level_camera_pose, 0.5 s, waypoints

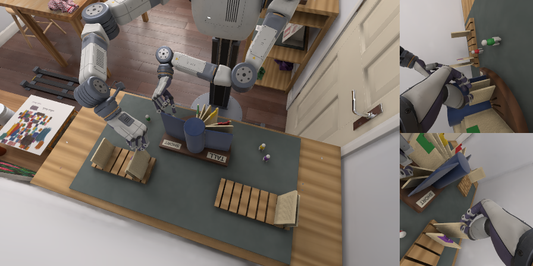R -218 622 265, -6 93 -37, 96 -5 -28, 0, tips 15 38 124, 25 53 126, 7 54 125, -10 40 60, -21 40 54. L -128 685 442, 51 56 -65, 76 4 64, 13, tips 15 -33 124, 24 -61 125, 6 -61 125, -10 -41 65, -22 -39 59. Base. Camera 1678, -1 89 45, 100 1 0
R445656316494593463596495472000t500500500i500500500m500500500r500500500l500500500 L468671361551556435576504564013t500500500i500500500m500500500r500500500l500500500 B500500500

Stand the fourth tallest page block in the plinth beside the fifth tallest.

R455635323t502517493i497490496m499494496r500501497l500502497 L484657358536555425588505546016t500502500i500499500r500501501l500500501
